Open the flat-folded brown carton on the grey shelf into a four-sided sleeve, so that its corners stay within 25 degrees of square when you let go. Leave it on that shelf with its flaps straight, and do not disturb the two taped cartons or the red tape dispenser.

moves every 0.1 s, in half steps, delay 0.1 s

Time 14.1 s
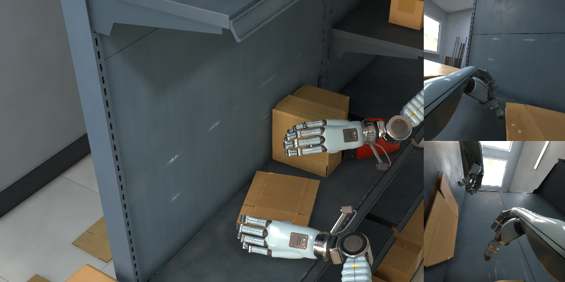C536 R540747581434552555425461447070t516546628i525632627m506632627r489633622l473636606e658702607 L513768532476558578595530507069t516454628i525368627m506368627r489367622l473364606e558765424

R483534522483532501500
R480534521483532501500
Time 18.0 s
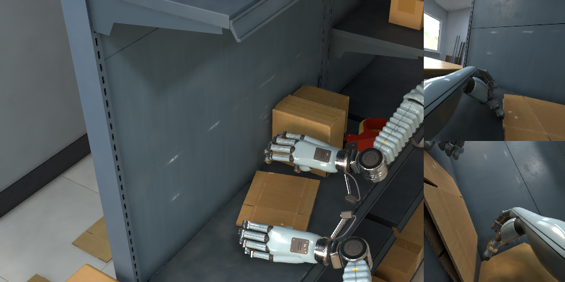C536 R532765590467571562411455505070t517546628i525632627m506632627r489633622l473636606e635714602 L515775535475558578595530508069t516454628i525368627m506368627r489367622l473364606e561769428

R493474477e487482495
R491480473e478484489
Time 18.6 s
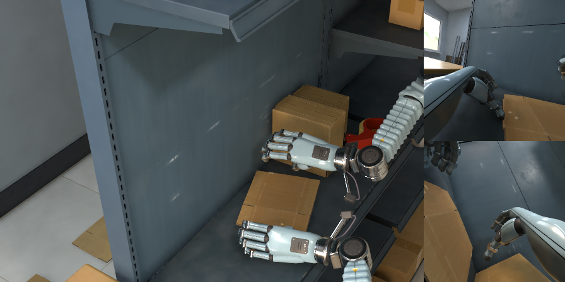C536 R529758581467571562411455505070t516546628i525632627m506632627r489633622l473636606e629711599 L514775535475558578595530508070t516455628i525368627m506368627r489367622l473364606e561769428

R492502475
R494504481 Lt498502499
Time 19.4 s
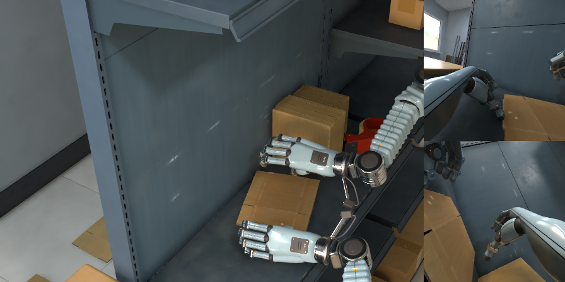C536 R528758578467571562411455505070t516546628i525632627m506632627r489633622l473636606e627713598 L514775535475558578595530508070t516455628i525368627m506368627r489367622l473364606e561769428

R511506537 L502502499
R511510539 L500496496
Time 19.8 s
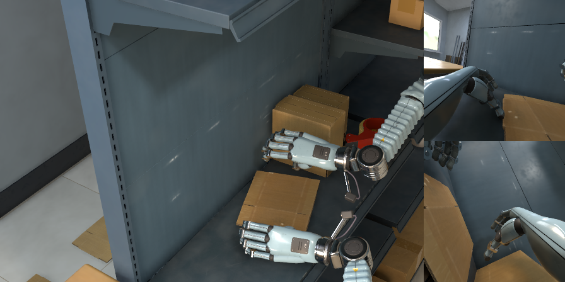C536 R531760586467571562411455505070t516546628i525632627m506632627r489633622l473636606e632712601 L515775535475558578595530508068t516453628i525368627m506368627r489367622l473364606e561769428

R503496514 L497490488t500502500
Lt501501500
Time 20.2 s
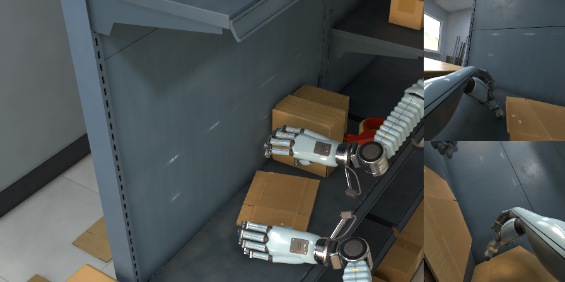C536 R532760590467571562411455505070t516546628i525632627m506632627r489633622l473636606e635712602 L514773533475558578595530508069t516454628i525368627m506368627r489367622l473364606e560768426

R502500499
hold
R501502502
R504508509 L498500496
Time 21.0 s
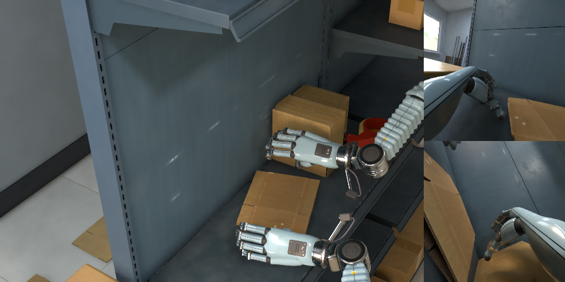C536 R533765593467571562411455505070t516546628i525632627m506632627r489633622l473636606e636713603 L513773531476558578595530507069t516454628i525368627m506368627r489367622l473364606e560767424

R503534507 L492500486
R502530499 L490500487500502500500
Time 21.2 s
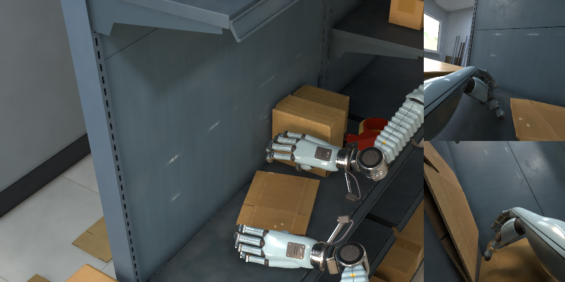C536 R533768594467571562411455505070t516546628i525632627m506632627r489633622l473636606e637716603 L512773530476558578595530507069t516454628i525368627m506368627r489367622l473364606e560766422

R500522496498500501500 L490500487e495484483
R499512492495498504500 L490502487
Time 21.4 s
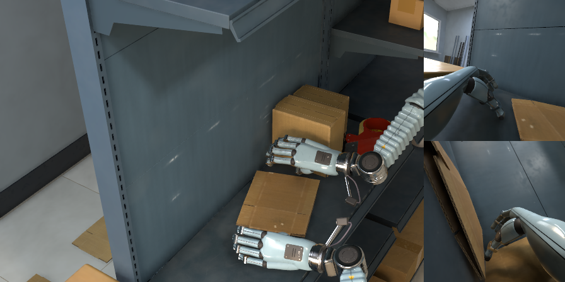C536 R533772594467571562411455505070t516546628i525632627m506632627r489633622l473636606e637718603 L510773528477558578595530506069t516454628i525368627m506368627r489367622l473364606e560765420

R497502488492496506500 L492504486
R498496484487496510500 L493504488500502500500
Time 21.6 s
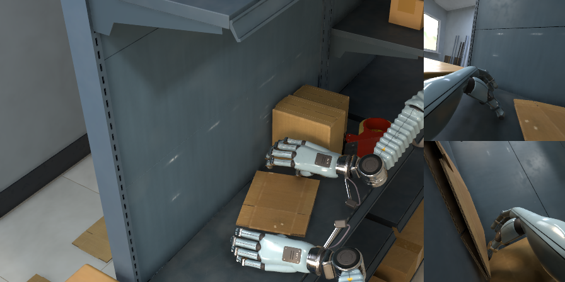C536 R533773593465572560412453505070t516546628i525632627m506632627r489633622l473636606e637720602 L509774526477558578595530506069t516454628i525368627m506368627r489367622l473364606e560763418

R496492480482496514500e504508500 L494504490
R493494477480494515500 L496508495
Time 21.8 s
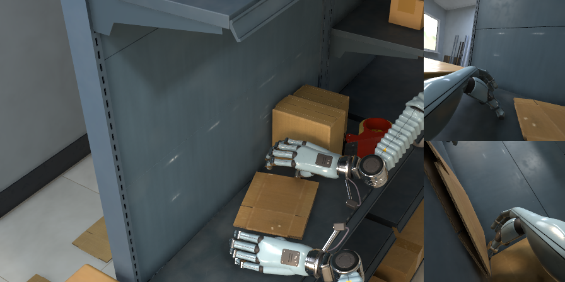C536 R532772591461574555414450507070t516546628i525632627m506632627r489633622l473636606e637721603 L509774525477558578595530505069t516454628i525368627m506368627r489367622l473364606e560762417

R491496473480494515500 L498508501
R492498475482494514500 L501508508
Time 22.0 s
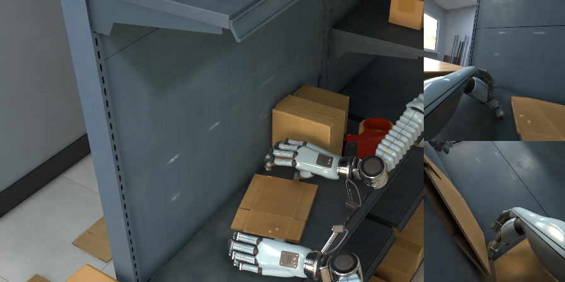C536 R531772588456576548416446509070t516546628i525632627m506632627r489633622l473636606e638722603 L508775525478558578595530505069t516454628i525368627m506368627r489367622l473364606e561762416

R494496479484496513500 L504506509
R494496485489498509500 L504506509
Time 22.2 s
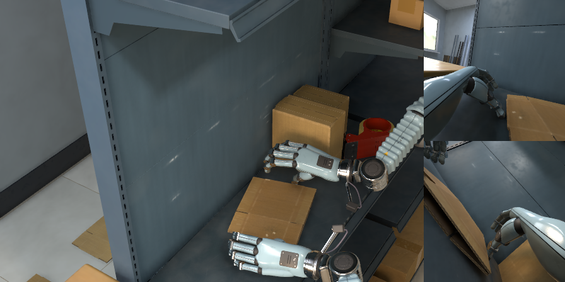C536 R530772585451576542419442511070t516546628i525632627m506632627r489633622l473636606e638724602 L508775526477558578595530505069t517454628i525368627m506368627r489367622l473364606e561763417

R496500491495498504500 L504506509t499501500
R497500493498498501500
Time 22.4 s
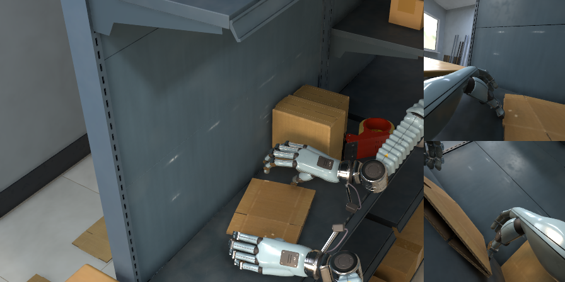C536 R529771584449576540421441513071t515545628i525632627m506632627r489633622l473636606e638726602 L508775526478558578595530505068t517453628i525368627m506368627r489367622l473364606e561763417

Rt502500500 Lt499502500
hold
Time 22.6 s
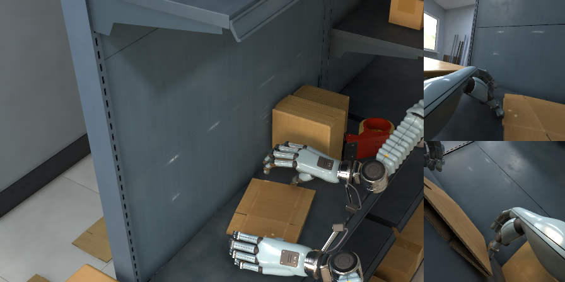C536 R529771583449577539421441512071t514545628i525632627m506632627r489633622l473636606e638726602 L509775526478558578595530505068t516453628i525368627m506368627r489367622l473364606e561763417

Rt503501500 Lt499503500
R500498496t504501500
R499490498 L502504506t499504500
R499480498e496484502
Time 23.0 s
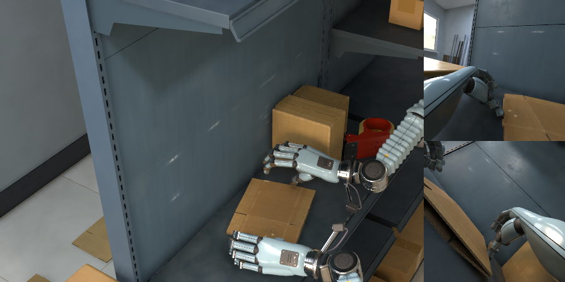C536 R529771583449577539420441512070t514546628i525632627m506632627r489633622l473636606e638726602 L509775526478558578595530505068t516453628i525368627m506368627r489367622l473364606e560763417

R498472496t503499500e497478503 L503504507
R500470494t503498500e499480503 L504504509
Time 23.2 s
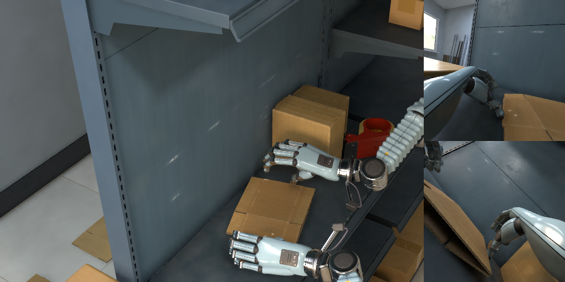C536 R529769584449576539421440512069t516547628i525632627m506632627r489633622l473636606e638724603 L508775526478558578595530505069t516454628i525368627m506368627r489367622l473364606e560763417

R499466492e498480501 L505506511t500503499
R498466490e496480500 L505506511
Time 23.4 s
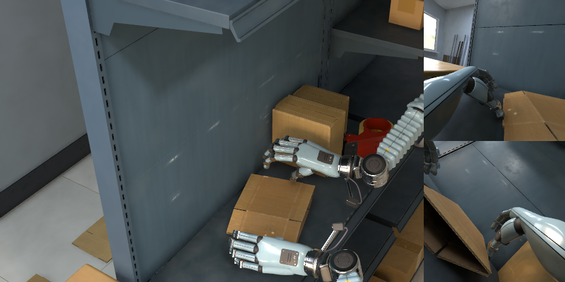C536 R529766583449577539421441512069t517547628i525632627m506632627r489633622l473636606e638722603 L509775527478558578595530505070t515454628i525368627m506368627r489367622l473364606e560763418

R495468489e493482499 L505506511
R495470487t500499500e493484499 L505504511
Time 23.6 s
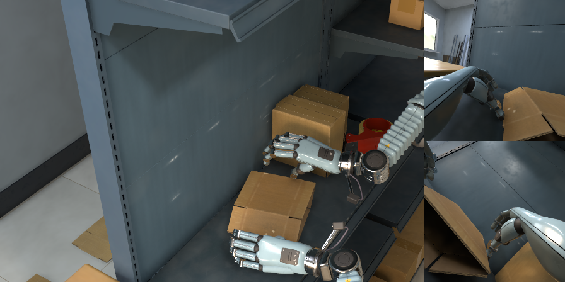C536 R529762582449577539421441512070t518546628i525632627m506632627r489633622l473636606e638720603 L509775528478558578595530505070t516455628i525368627m506368627r489367622l473364606e560764419

R493474483e488488496 L505504511
R494482479e484492493 L504504509
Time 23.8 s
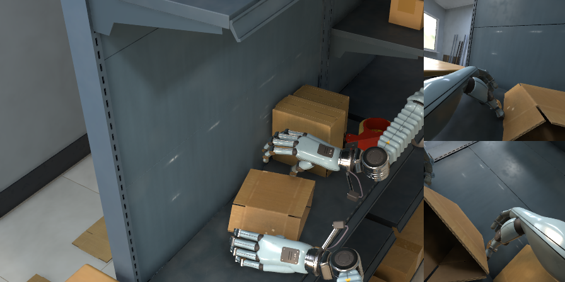C536 R529759581449577539420441512070t518546628i525632627m506632627r489633622l473636606e638718603 L509775528478558578595530505070t516455628i525368627m506368627r489367622l473364606e560764420

R492488475t499499500e482496492 L504504509
R491490473 L504504509
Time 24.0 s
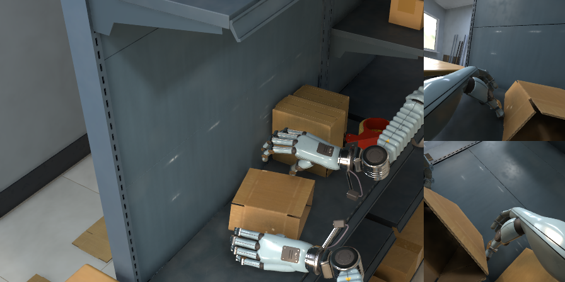C536 R528757579449577539420441512071t518545628i525632627m506632627r489633622l473636606e636717602 L509775529478558578595530505070t516455628i525368627m506368627r489367622l473364606e560765420

R492498475t499500500 L503504507
R491500478 L504504509
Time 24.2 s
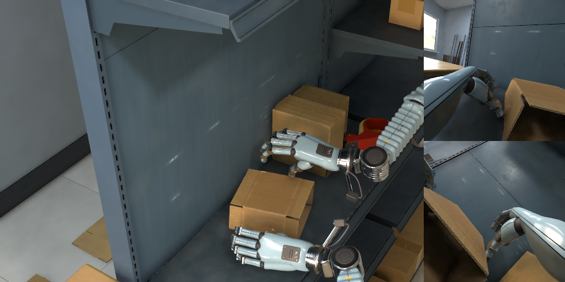C536 R527756576449577539420441512071t517545628i525632627m506632627r489633622l473636606e634717601 L510775530478558578595530505070t516455628i525368627m506368627r489367622l473364606e560765421

R492504481
R495504487 L503504507
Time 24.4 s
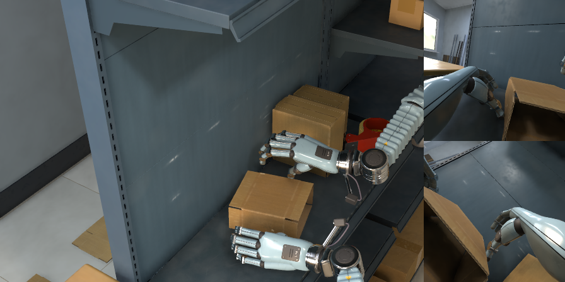C536 R526756573449577539420441512071t516545628i525632627m506632627r489633622l473636606e632718600 L510775530478558578595530505070t516455628i525368627m506368627r489367622l473364606e560765422

R499504498
R504504509t501501500 Lt500502499
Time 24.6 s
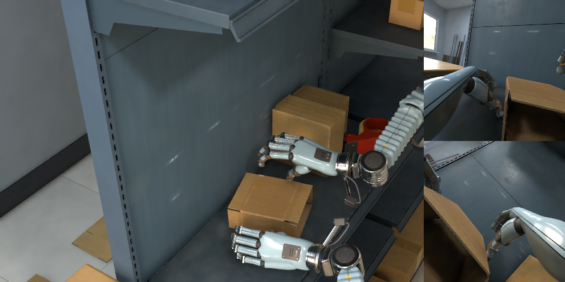C536 R525756571449577539420441512071t516545628i525632627m506632627r489633622l473636606e631718600 L510775531478558578595530505070t516455628i525368627m506368627r489367622l473364606e560766422

R508504519
R509502522e516494508
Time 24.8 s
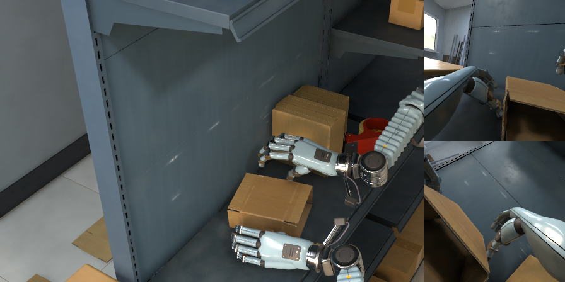C536 R526756572449577539420441512071t516545628i525632627m506632627r489633622l473636606e631719600 L510775531478558578595530505070t516455628i525368627m506368627r489367622l473364606e560766422

R510504530e522492511
R511506537e526496511 L500502500
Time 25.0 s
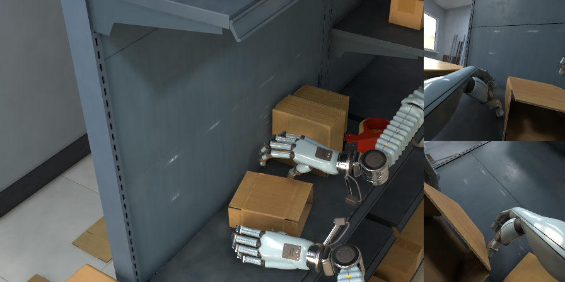C536 R527757575449577539420441512070t516546628i525632627m506632627r489633622l473636606e633718601 L510775531478558578595530505069t517454628i525368627m506368627r489367622l473364606e560766422

R511510539e526498511 L499498498
R513508536e526496511 L498492494
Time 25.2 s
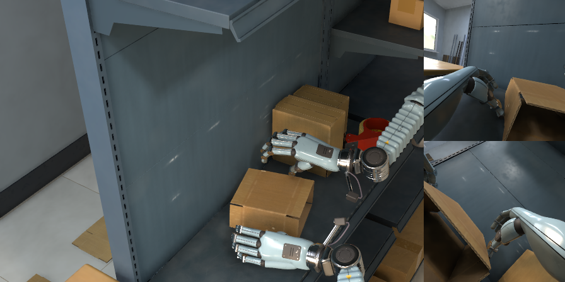C536 R528758579449577539420441512070t517546628i525632627m506632627r489633622l473636606e636718602 L510775531478558578595530505069t517454628i525368627m506368627r489367622l473364606e560766422

R512504530t499500500 L495488489
R508498520 L497486486t500501500
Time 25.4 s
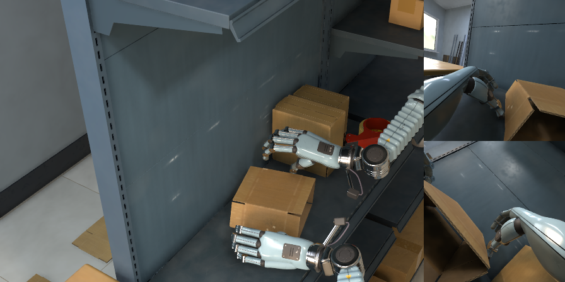C536 R529759583449577539420441512070t517546628i525632627m506632627r489633622l473636606e639717604 L510775531478558578595530505069t516454628i525368627m506368627r489367622l473364606e560765422

R505498511
hold
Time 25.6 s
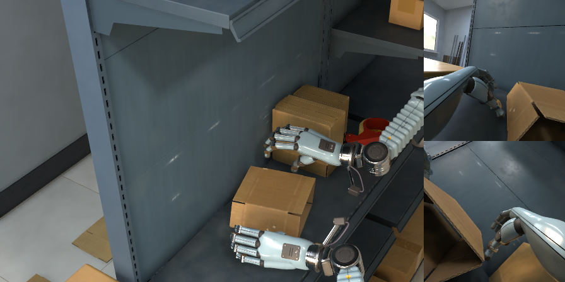C536 R530758585449577539420441512070t516546628i525632627m506632627r489633622l473636606e641717604 L510773529477558578595530505069t516454628i525368627m506368627r489367622l473364606e560764420

L500500500
Le495494498
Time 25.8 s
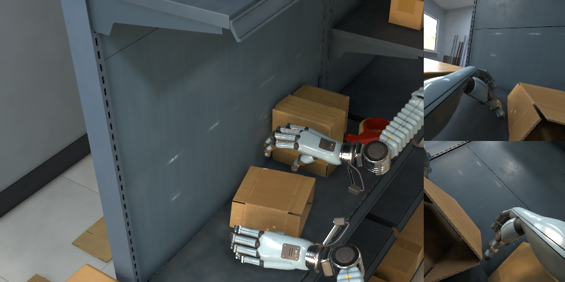C536 R530759586449577539420441512070t516546628i525632627m506632627r489633622l473636606e641717604 L509773529477558578595530505070t516454628i525368627m506368627r489367622l473364606e560764420

hold
hold
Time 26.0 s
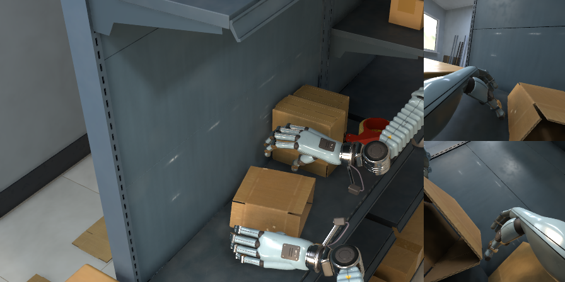C536 R530759586449577539421441512070t516546628i525632627m506632627r489633622l473636606e641717604 L509773529477558578595530505070t516455628i525368627m506368627r489367622l473364606e559764420

hold
Le527530502
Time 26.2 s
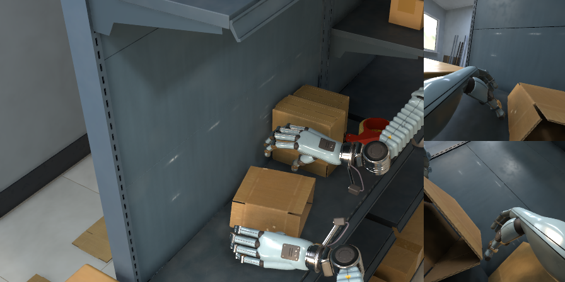C536 R530759586449577539420441512070t516546628i525632627m506632627r489633622l473636606e641717604 L509773529477558578595530505070t516455628i525368627m506368627r489367622l473364606e559763420

Le555560508
Le566568514
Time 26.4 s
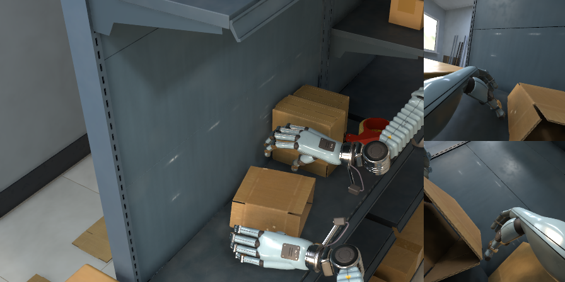C536 R530758586449577539421441512070t516546628i525632627m506632627r489633622l473636606e641717604 L509773529478558578595530505070t516455628i525368627m506368627r489367622l473364606e561766420

R499500498 Le569566521
Le573564531
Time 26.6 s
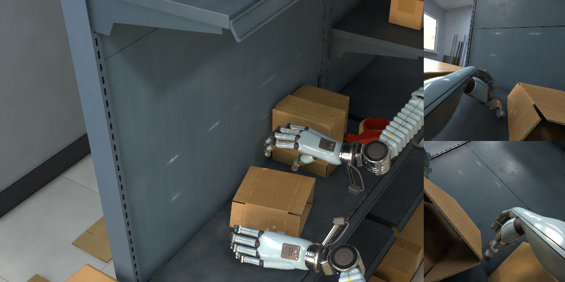C536 R530758586449577539421441512070t516546628i525632627m506632627r489633622l473636606e641717604 L509773529478558578595530505070t516455628i525368627m506368627r489367622l473364606e568773422

Le575558536
Le574552543
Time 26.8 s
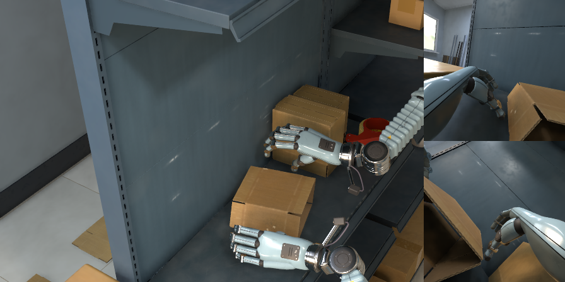C536 R530759586449577539420441512070t516546628i525632627m506632627r489633622l473636606e641717604 L509773529478558578595530505070t516455628i525368627m506368627r489367622l473364606e576780425

Le574548550
Le572542555
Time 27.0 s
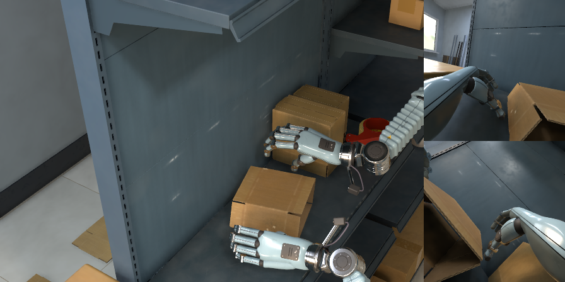C536 R530758586449577539421441512070t516546628i525632627m506632627r489633622l473636606e641717604 L509773529478558578595530505070t516455628i525368627m506368627r489367622l473364606e584785429

R502492499t500489499i500510500m500511500r500511500l500511500 L502492499t500510499i500489500m500489500r500489500l500489500e554528547
R503480501t500483500i500518500m500523500r500520500l500518498 L502474499t500516500i500482500m500477500r500480500l500482499e518510527
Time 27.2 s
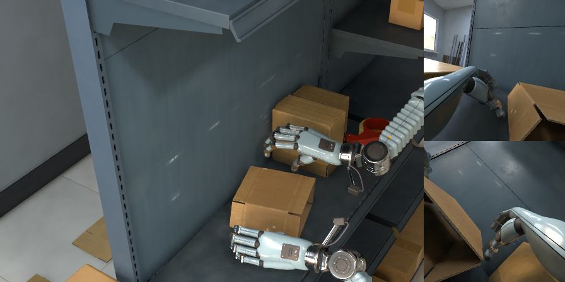C536 R530759586449577539420441512070t516546628i525632627m506632627r489633622l473636606e641717604 L509773529478558578595530505070t516455628i525368627m506368627r489367622l473364606e591790435

R504466498t501484500i500521500r500517500l499521493 L504456500t500521499i500479500r500483500l499479493
R506456498t501486499i500513500r500510499l500508497 L510442503t500513500r500490499l500494498
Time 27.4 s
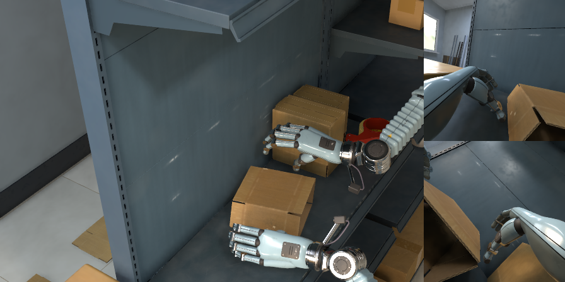C536 R530757586449577539421441512089t516538628i525642628m507643628r489644623l472647606e641716604 L509771529478558578595530505088t516462627i525358628m506357628r489356623l472352606e594791438

R510446494t500490498r500505500l500500501 L519430503t500510498r500495500l500499499
R517440489i500501500r500504500l500498502e514458503 L528422506m500499500r500496500e465492525
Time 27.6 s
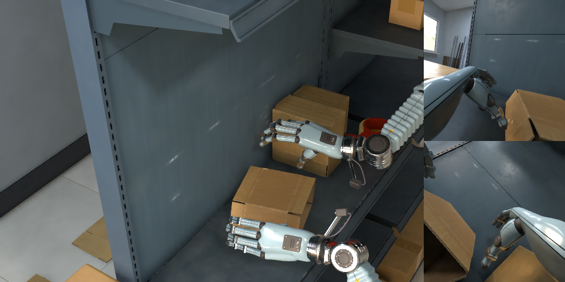C536 R531752585449577539421441512108t516529628i525654628m507654627r489652623l472658601e643713605 L510765529477558578595530505108t516474627i525346628m506346627r489348623l472343602e591791440

R526440485e518456501 L536420509e462490535
R531444481e520462502 L541422511t500500499e465490547
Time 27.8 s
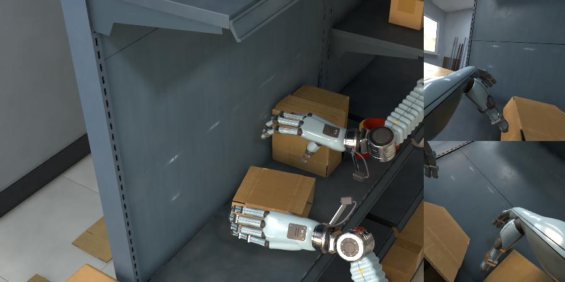C536 R533745584449577539421441512108t516524627i525655628m507655627r489655623l472655603e644708605 L513756529477558578595530505108t516477627i525345628m506345627r489345623l472345603e587790443

R534450477e520468501 L545428514e469490551
R532460478t500499500e520474502 L540438514t500501500
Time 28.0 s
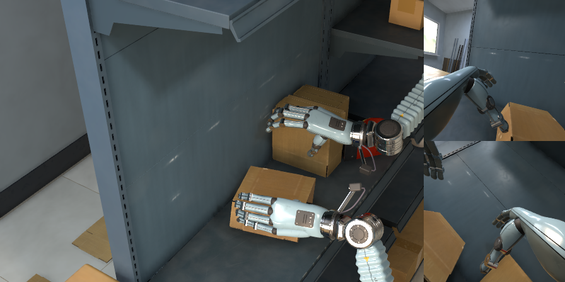C536 R536739582449577539421441513108t516523626i525655628m507655627r489656623l472656603e647704606 L518747530477558578595530505108t516476626i525345628m506345627r489344623l472344603e584789448

R528470480e513482499 L534452510
R521478483e508484499 L528464510e503496549
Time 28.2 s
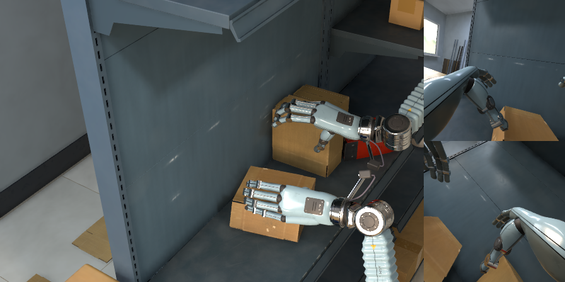C536 R540735580449577539421441512108t516523626i525655628m507655627r489656623l472656603e649701606 L522740532477558578595530506108t517475626i525345628m506345627r489344623l472344603e581788454

R514486488 L520474507e526504554
R508494494 Le522506532
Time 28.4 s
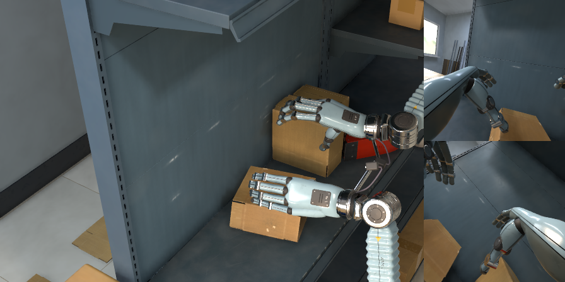C536 R542732578449577539421441513108t516522626i525655628m507655627r489656623l472656603e650699606 L526736533477558578595530505108t516477626i525345628m506345627r489344623l472344603e580787460

hold
hold
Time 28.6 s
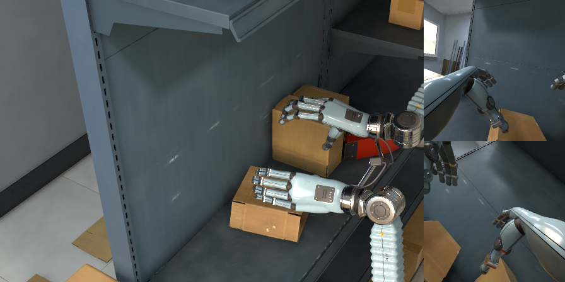C536 R543731577449577539421441512108t516522626i525655628m507655627r489656623l472656603e650699606 L527735533477558578595530505108t516477626i525345628m506345627r489344623l472344603e583787464

hold
hold
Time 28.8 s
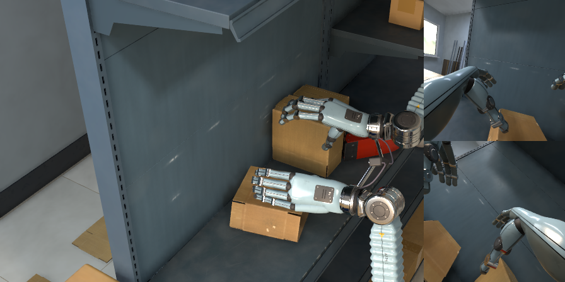C536 R543731577449577539421441512108t516522626i525655628m507655627r489656623l472656603e651699606 L527735533477558578595530505108t516477626i525345628m506345627r489344623l472344603e583787464

hold
hold
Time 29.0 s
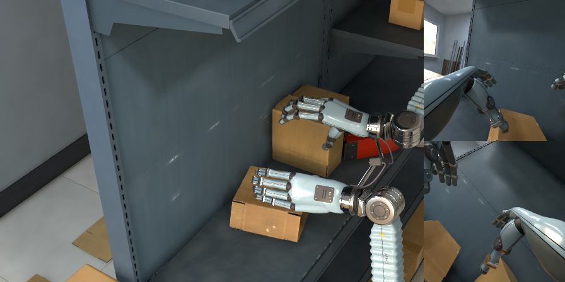C536 R543731577449577539421441512108t516522626i525655628m507655627r489656623l472656603e651699606 L527735533477558578595530505108t516477626i525345628m506345627r489344623l472344603e583787464

hold
hold
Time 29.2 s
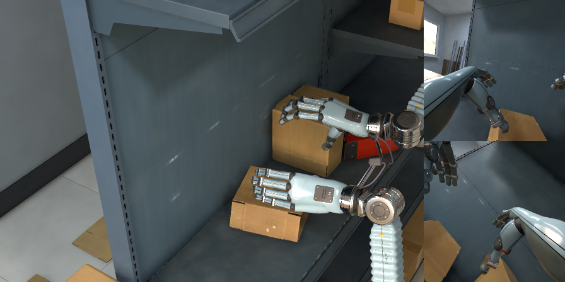C536 R543731577449577539421441512108t516522626i525655628m507655627r489656623l472656603e651699606 L527735533477558578595530505108t516477626i525345628m506345627r489344623l472344603e583787464

hold
hold
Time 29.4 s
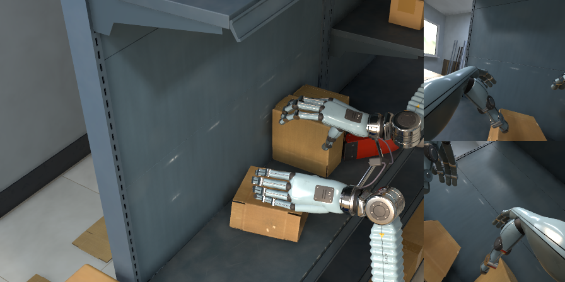C536 R543731577449577539421441512108t516522626i525655628m507655627r489656623l472656603e651699606 L527735533477558578595530505108t516477626i525345628m506345627r489344623l472344603e583787464

done
